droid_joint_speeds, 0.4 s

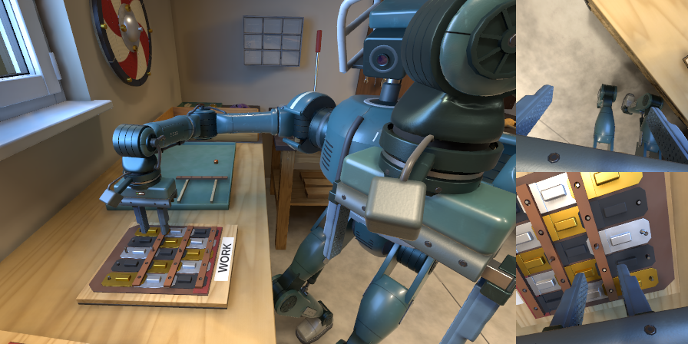R joints 87 35 -78 81 -94 100 -5, 536 -194 74, -1 0 -100, 77 -64 -1, 36. L joints 143 47 -120 99 -55 97 -135, 415 243 250, 0 0 -100, 0 -100 0, 110. Torso joints 243. Base. Camera 613 307 455, -52 -72 -46, -82 58 2

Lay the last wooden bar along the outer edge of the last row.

[0.02, 0.49, 0.05, 0.55, 0.13, 0.05, 0.74, 0.68, 0.00, 0.00, 0.00, 0.00, 0.00, 0.00, 0.00, 0.00, 0.001, 0.000, 0.000, 0.000]
